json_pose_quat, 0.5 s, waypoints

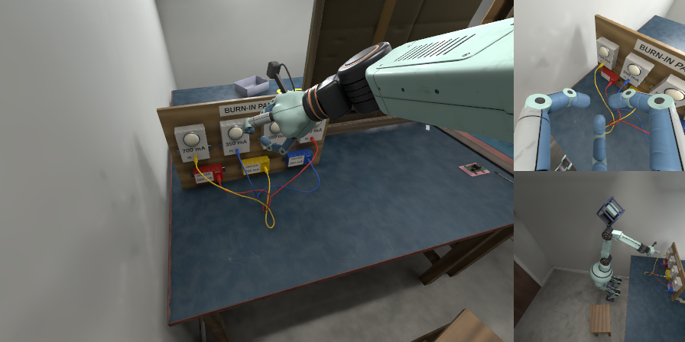R 481 68 1123, 58 53 -62, 33 -85 -42, 30, tips 0 -23 133, 20 12 132, -20 12 132. Base. Head -16 43. Camera 62 187 1408, 70 -20 -68, -28 -96 0
{"arm": {"position": [0.481, 0.068, 1.123], "rotation": [0.263, -0.897, -0.083, -0.345], "gripper": 0.030, "thumb": [0.000, -0.023, 0.133], "index": [0.020, 0.012, 0.132], "middle": [-0.020, 0.012, 0.132]}, "base": [0.000, 0.000, 0.000], "head": [-0.279, 0.750]}

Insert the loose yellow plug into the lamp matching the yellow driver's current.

{"arm": {"position": [0.481, 0.066, 1.125], "rotation": [0.262, -0.898, -0.079, -0.343], "gripper": 0.031, "thumb": [0.000, -0.024, 0.132]}}
